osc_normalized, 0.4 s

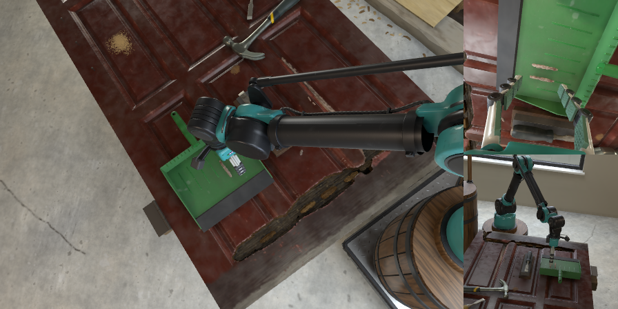R 600 -567 872, 0 1 -100, 1 -100 -1, 78. Camera 630 -207 1793, -4 -37 -93, -81 55 -19

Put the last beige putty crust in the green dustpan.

[-0.162, 0.233, 0.470, 0.000, 0.000, 0.000, -0.98]
